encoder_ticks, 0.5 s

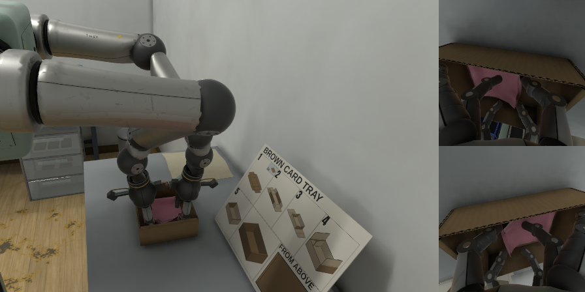R joints 86 10 -125 117 -49 -33 106, 371 7 41, 21 19 -96, 11 97 22, 33, tips 0 -26 145, 23 102 129, 0 25 146, -23 102 129. L joints 89 -12 -129 71 -67 19 -103, 461 -5 42, -16 23 -96, -12 -97 -21, 33, tips 0 26 145, 23 -102 129, 0 -25 146, -23 -102 129. Torso joints 793. Base. Camera 214 -741 670, 40 80 -45, 91 -41 8
3029,2166,621,3380,1491,1670,3254,33,0,-26,145,23,102,129,0,25,146,-23,102,129,3065,1912,575,2856,1290,2266,882,33,0,26,145,23,-102,129,0,-25,146,-23,-102,129,793,0,0,2048

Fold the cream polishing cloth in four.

3085,2106,675,3391,1343,1762,3373,35,0,-27,144,23,102,129,0,26,146,-23,102,129,3112,2002,641,2964,1312,2253,885,35,0,27,145,23,-103,129,0,-26,146,-23,-103,129,793,0,0,2048
